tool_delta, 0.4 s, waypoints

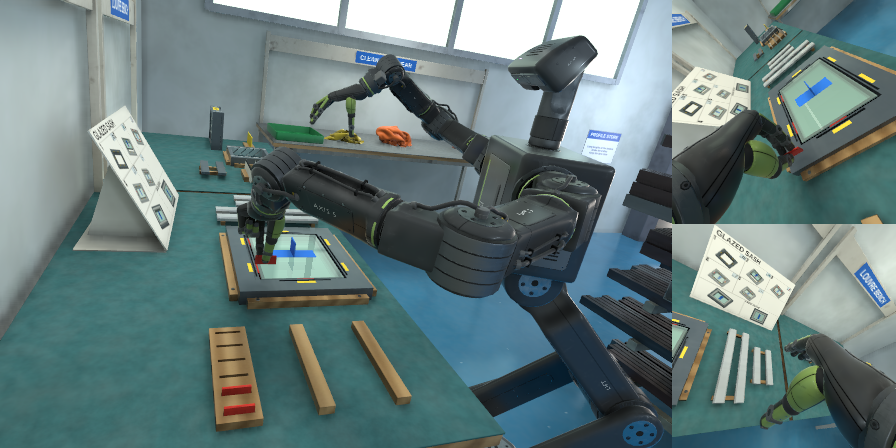R 13 160 1262, -17 99 2, -98 -17 10, 96, tips 15 -12 123, 21 106 124, 4 106 125, -13 107 122, -28 104 102. L -84 345 746, -2 100 8, 31 8 -95, 0, tips 15 -39 124, 24 -54 125, 7 -55 125, -10 -42 56, -22 -41 51. Base. Camera 454, 5 34 94, 99 -14 0

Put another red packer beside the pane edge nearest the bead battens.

R499500500 L548360511501499500499t500493498i499505498m500503498r500500500l500500500 B500500500
